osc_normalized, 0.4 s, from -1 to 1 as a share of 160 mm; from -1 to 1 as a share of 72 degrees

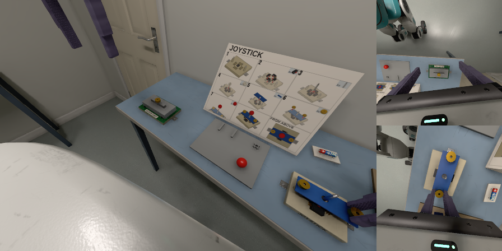R 372 -314 64, 0 0 -100, 100 -6 0, 26. L 355 415 330, 0 0 -100, 0 100 0, 128. Base. Camera 140 35 444, 59 30 -75, 45 -89 0

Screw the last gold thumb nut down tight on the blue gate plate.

[0.000, 0.000, 0.000, -0.001, 0.003, -0.256, 0.82, 0.000, 0.000, 0.000, 0.000, 0.000, 0.000, -1.00, 0.000, 0.000, 0.000]
